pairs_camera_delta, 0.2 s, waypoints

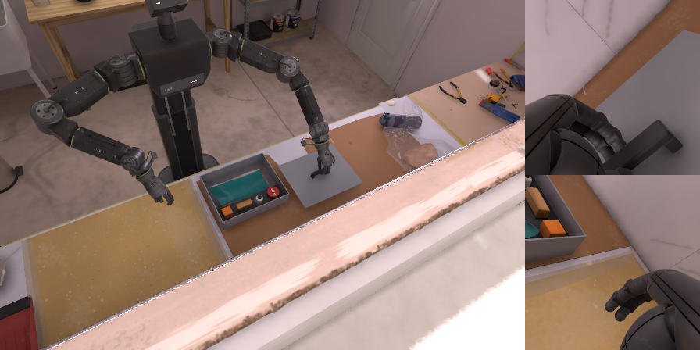R -385 87 1222, -7 56 83, 78 55 -30, 54, tips 12 6 105, 20 73 106, 6 72 106, -9 33 55, -18 33 50. L 276 -21 1456, -3 61 79, -48 -71 53, 12, tips 13 -27 104, 20 -51 105, 6 -51 105, -9 -35 47, -18 -35 43. Base. Camera 1248, 7 -56 -83

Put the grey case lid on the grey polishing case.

R: position x=+0 y=+0 z=+0 grip=+1 thumb thumb_x=+0 thumb_y=+0 thumb_z=+0 index index_x=+0 index_y=+0 index_z=+0 middle middle_x=+0 middle_y=+0 middle_z=+0 ring ring_x=+0 ring_y=+0 ring_z=+0 little little_x=+0 little_y=+0 little_z=+0 | L: position x=-3 y=-17 z=-14 rotation rx=+0.1 ry=-0.1 rz=+0.1 grip=-12 thumb thumb_x=+4 thumb_y=-31 thumb_z=-15 index index_x=-3 index_y=+16 index_z=-7 middle middle_x=-1 middle_y=+15 middle_z=-8 ring ring_x=+0 ring_y=+0 ring_z=+0 little little_x=+0 little_y=+0 little_z=+0
